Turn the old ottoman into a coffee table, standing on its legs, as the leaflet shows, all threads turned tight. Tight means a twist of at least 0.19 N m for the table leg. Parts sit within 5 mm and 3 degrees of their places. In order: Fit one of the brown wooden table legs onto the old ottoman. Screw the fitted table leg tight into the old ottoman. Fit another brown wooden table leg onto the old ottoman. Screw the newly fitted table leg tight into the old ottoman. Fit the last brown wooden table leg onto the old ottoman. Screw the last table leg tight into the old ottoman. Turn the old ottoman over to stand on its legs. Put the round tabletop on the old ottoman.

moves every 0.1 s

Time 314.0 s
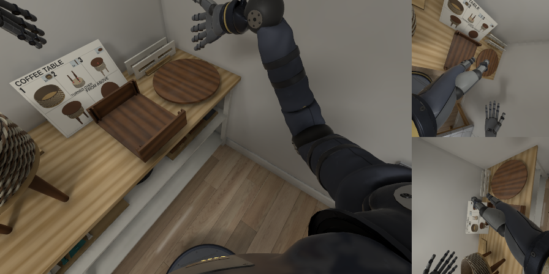C555 R484557381401502514512560579049t568587587i534646594m506657598r477648593l451624581e564602319 L417538367580518558543416467048t569413586i534356596m506343598r477353594l451376582e377563272 E483555

R497500500 B479502454
L498500500 B482501461
L498500500 B486501470
R498500500 B490501478
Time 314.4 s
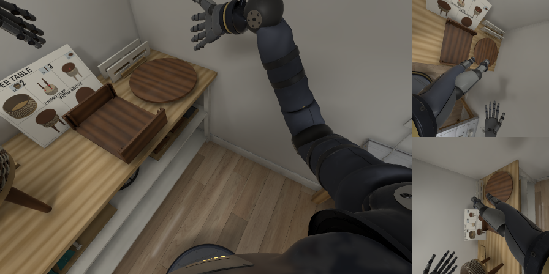C555 R484557381401502514512560579049t568587587i534646594m506657598r477648593l451624581e565602318 L417538367580518558543416467048t569413586i534356596m506343598r477353594l451376582e378563272 E483555

B494501486
R497501501 L497501500 B499501494
B506501497
B515501496
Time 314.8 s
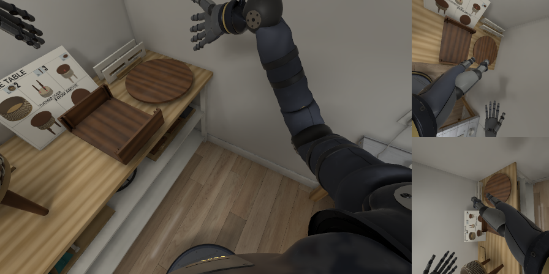C555 R484557382401502514512560579049t568587587i534646594m506657598r477648593l451624581e566602316 L416538367580517558543416466048t569413586i534356596m506343598r477353594l451376582e379563273 E483555

L499502503 B524501493
R499502504 B533500489
B541500485
B549500486
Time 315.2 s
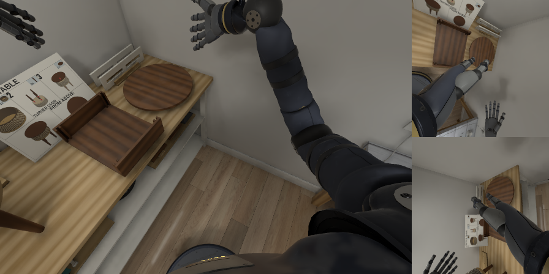C555 R484557381401502514512560579049t568587587i534646594m506657598r477648593l451624581e567602314 L416538367580517558543416467048t569413586i534356596m506343598r477353594l451376582e379564270 E483555

B555499486
B559499484
B562499484
B565499485
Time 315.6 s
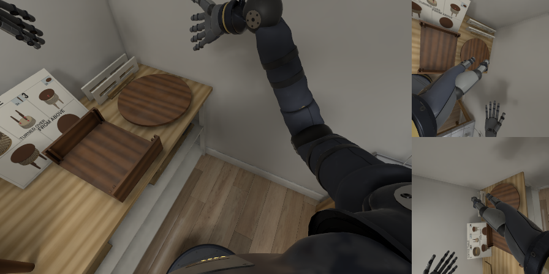C555 R484557381401502514512560579049t568587587i534646594m506657598r477648593l451624581e567602313 L416538367580517558543416467048t569413586i534356596m506343598r477353594l451376582e380564269 E483555

B566498484
B566498484
B564498486
B560499489
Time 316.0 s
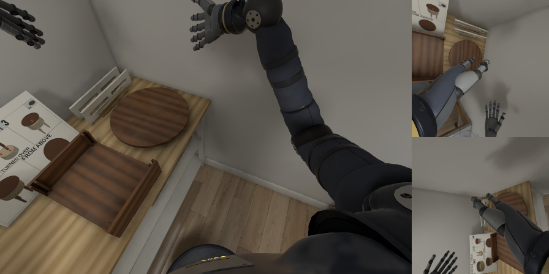C555 R484557381401502514512560579049t568587587i534646594m506657598r477648593l451624581e567601313 L416539367580518558543416467048t569413586i534356596m506343598r477353594l451376582e380563268 E483555

B555499490
B550499491
B543499492
B535499494
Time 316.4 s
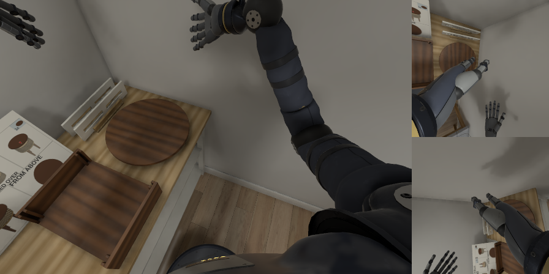C555 R484558381401502514512560579049t568587587i534646594m506657598r477648593l451624581e567601314 L416539367580518558543416467048t569413586i534356596m506343598r477353594l451376582e380563269 E483555

B526499496
B518499499
hold
hold
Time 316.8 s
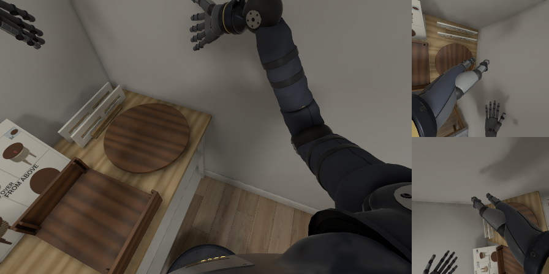C555 R484558381401502514512560579049t568587587i534646594m506657598r477648593l451624581e566601315 L416539367580518558543416467048t569413586i534356596m506343598r477353594l451376582e379563271 E483555

hold
hold
hold
hold
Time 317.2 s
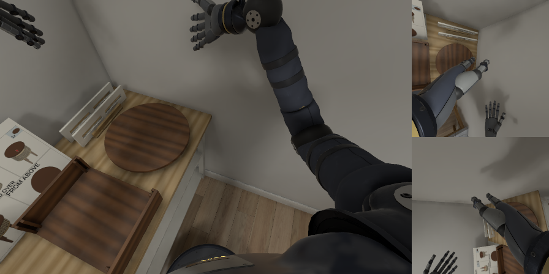C555 R484557381401502514512560579049t568587587i534646594m506657598r477648593l451624581e566602316 L416538367580517558543416467048t569413586i534356596m506343598r477353594l451376582e379563272 E483555

hold
hold
hold
hold
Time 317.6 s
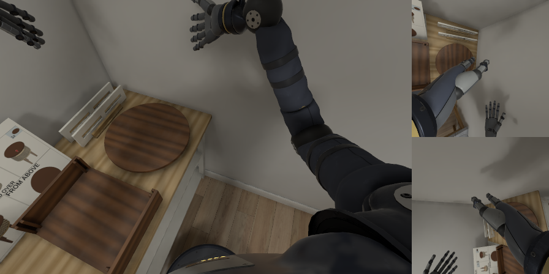C555 R484557381401502514512560579049t568587587i534646594m506657598r477648593l451624581e566602316 L416539367580517558543416467048t569413586i534356596m506343598r477353594l451376582e379563272 E483555

B500500500
R500504501e500504500 L500504501e500504500
R500511501e500511500 L500511501e500511500
R500519500e500519499 L500519500e500519500
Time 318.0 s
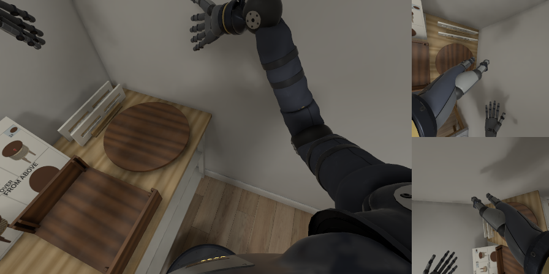C555 R484558381401502514512560579049t568587587i534646594m506657598r477648593l451624581e566601316 L416539367580518558543416467048t569413586i534356596m506343598r477353594l451376582e379563272 E483555

R500524499e501523498 L500524499e499523499
R500525500e501524498 L500526500e499524498
R500523500e500522499 L500523500e500522499
R500520500e500520500 L500520500e500521500
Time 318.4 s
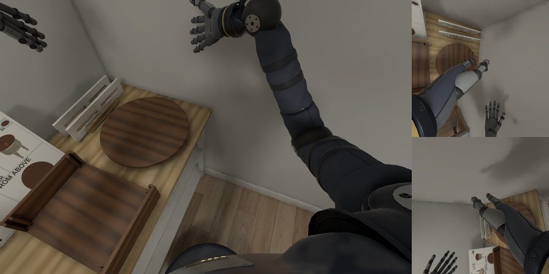C555 R484559381401502514512560579049t568587587i534646594m506657598r477648593l451624581e566603315 L416540367580517558543416467048t569413586i534356596m506343598r477353594l451376582e379565272 E483555

R500515499e499518502 L500515499e501517502
R500508500e499511504 L501508499e501511502
hold
hold
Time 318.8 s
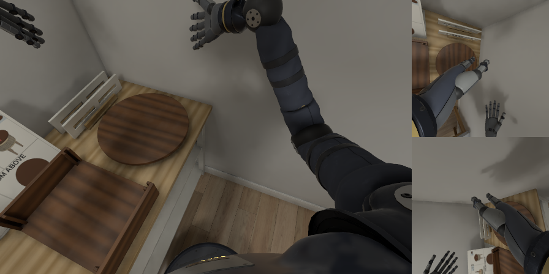C555 R484557381401502514512560579049t568587587i534646594m506657598r477648593l451624581e566601316 L416538367580517558543416467048t569413586i534356595m506343598r477353594l451376582e379563272 E483555

L500500500
hold
R500501500 L499501500
R500509502499500499500 L497510501
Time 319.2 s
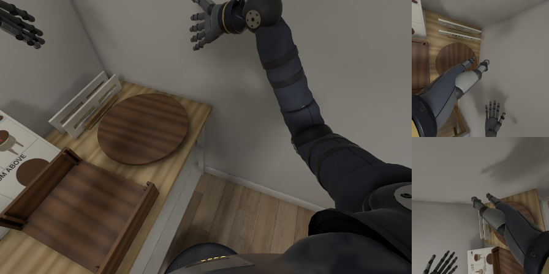C555 R484557381401502514512560579049t568587587i534646594m506657598r477648593l451624581e566601316 L416539367580517558543416466048t569413586i534355595m506343598r477353594l451376582e379563272 E483555

R499520505498499498500 L494522501500501501500
R497533509496498496500 L489537502500501502500
R496543512495497495500 L486547503500501503500
R495551513495497494500 L484555504500502503500
